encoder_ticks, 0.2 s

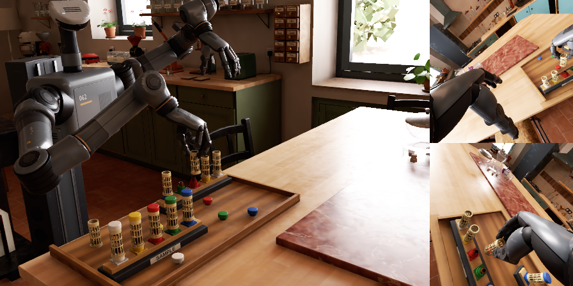R joints 42 55 -28 129 52 -90 48, 544 -135 158, 1 3 -100, 97 25 1, 18, tips 17 28 124, 25 62 125, 6 63 125, -14 42 57. L joints 90 85 -51 105 -84 83 -150, 504 161 334, 0 0 -100, -97 26 0, 96, tips 17 13 122, 29 -106 123, 6 -107 125, -18 -107 121. Torso joints 655. Camera 1048 -1196 549, -37 88 -30, 93 37 -4
2521,2675,1732,3517,2642,1022,2590,18,17,28,124,25,62,125,6,63,125,-14,42,57,3071,3012,1463,3240,1091,2995,345,96,17,13,122,29,-106,123,6,-107,125,-18,-107,121,655

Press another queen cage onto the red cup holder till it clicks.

2520,2656,1697,3543,2610,1014,2627,3,18,36,122,25,56,123,6,60,124,-13,42,57,3071,3011,1463,3240,1091,2995,346,96,17,13,122,29,-106,123,6,-107,125,-18,-107,121,655
